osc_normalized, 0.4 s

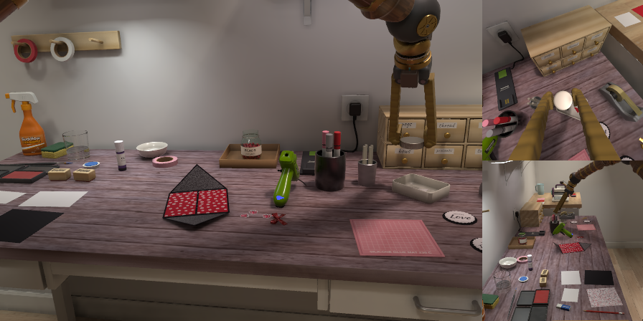R 1235 -39 142, 45 24 -86, 46 -89 0, 52. Camera 347 -629 422, 53 79 -31, 82 -57 -5

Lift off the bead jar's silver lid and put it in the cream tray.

[0.039, -0.139, -0.271, 0.002, -0.003, 0.016, 0.43]
